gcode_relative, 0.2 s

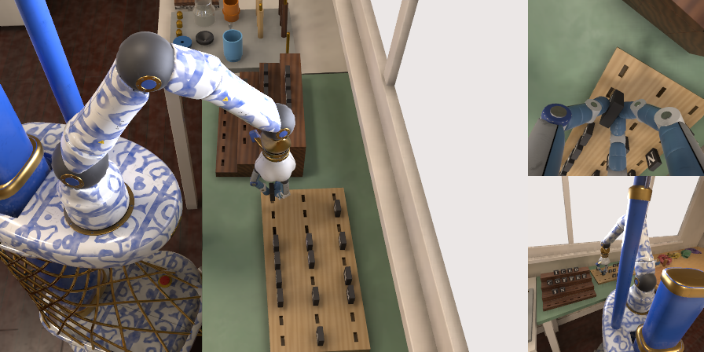R 421 192 104, 0 0 -100, 93 37 0, 7, tips 0 -17 146, 7 6 143, -6 6 144. Base. Camera 638 -535 1218, -19 55 -81, 94 33 1

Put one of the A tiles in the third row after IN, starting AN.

G91 G1 X-22.3 Y32.2 Z21.4 A-0.2 B0.7 C-0.5 S0.0
M100 (thumb) 0.0 0.3 -0.2
M100 (index) 1.6 -0.4 0.3
M100 (middle) -0.8 -1.2 0.5
